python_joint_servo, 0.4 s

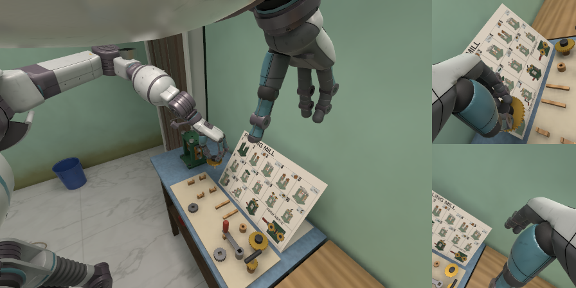R joints 14 119 20 118 -79 60 -140, 579 -381 566, 0 0 -100, 100 0 0, 119, tips 21 -14 152, 30 130 154, 6 130 155. L joints 113 40 -111 112 63 -38 40, 669 -1 212, 4 -5 -100, -69 72 -6, 17, tips 21 -38 153, 34 -75 155, 8 -76 154. Torso joints 528. Camera 311 -566 721, 46 70 -56, 83 -55 -1
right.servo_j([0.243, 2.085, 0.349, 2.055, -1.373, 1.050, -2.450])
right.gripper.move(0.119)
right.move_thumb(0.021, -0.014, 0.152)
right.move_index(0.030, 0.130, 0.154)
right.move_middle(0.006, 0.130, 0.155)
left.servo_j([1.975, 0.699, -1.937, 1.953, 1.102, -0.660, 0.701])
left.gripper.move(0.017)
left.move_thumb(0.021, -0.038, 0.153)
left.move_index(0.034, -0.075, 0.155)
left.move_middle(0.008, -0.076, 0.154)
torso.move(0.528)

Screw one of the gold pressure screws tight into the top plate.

right.servo_j([0.245, 2.086, 0.349, 2.055, -1.373, 1.052, -2.450])
left.servo_j([2.068, 0.883, -1.982, 1.955, 1.362, -0.622, 0.380])
left.gripper.move(0.003)
left.move_thumb(0.023, -0.058, 0.147)
left.move_index(0.032, -0.063, 0.151)
left.move_middle(0.008, -0.067, 0.150)
